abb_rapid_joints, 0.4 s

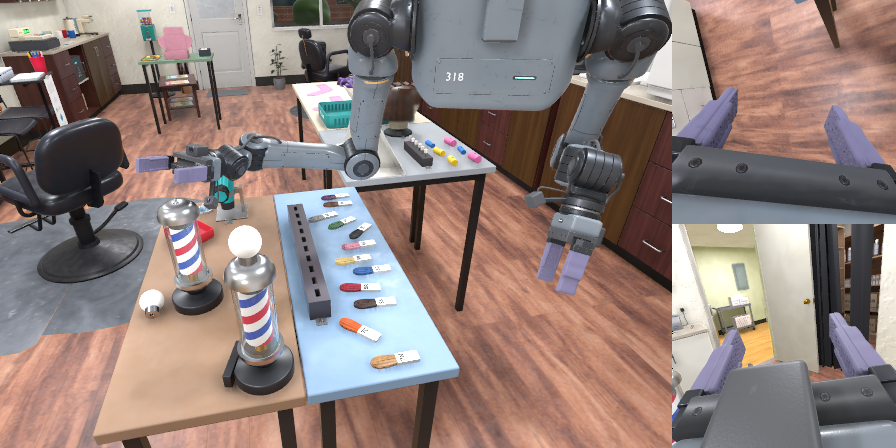R joints -16 2 70 109 -46 18 20, 334 -626 332, 93 -24 27, -26 -96 4, 94. L joints -30 3 -18 139 12 -82 93, 326 138 163, 42 -20 -88, -90 -5 -42, 94. Torso joints 582. Camera 1006 -120 641, -85 -19 -50, -21 98 -2
T_ROB_R: MoveAbsJ [-15.9,2.2,70.4,108.5,-46.5,18.3,19.8], vmax, fine, tool0;
T_ROB_R: g_MoveTo 94.0;
T_ROB_L: MoveAbsJ [-30.0,2.9,-17.6,139.5,11.9,-82.1,93.2], vmax, fine, tool0;
T_ROB_L: g_MoveTo 94.0;
Set_torso [581.8];

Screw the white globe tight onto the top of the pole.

T_ROB_R: MoveAbsJ [-25.0,29.3,68.7,98.9,-60.7,7.6,34.7], vmax, fine, tool0;
T_ROB_L: MoveAbsJ [-29.9,3.0,-17.6,139.5,11.9,-82.2,93.2], vmax, fine, tool0;
